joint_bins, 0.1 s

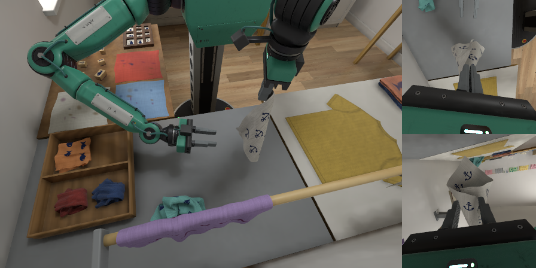R joints 56 64 -88 110 5 28 -126, 520 -150 160, 26 96 -10, -96 26 -1, 37. L joints 138 1 -130 89 -35 66 124, 545 -44 377, -1 0 -100, -92 39 1, 2. Torso joints 651. Base. Camera 826 -283 719, -50 15 -85, 24 97 3

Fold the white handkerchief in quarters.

128 128 128 128 128 128 128 85 128 128 128 128 128 128 128 0 128 128 128 128
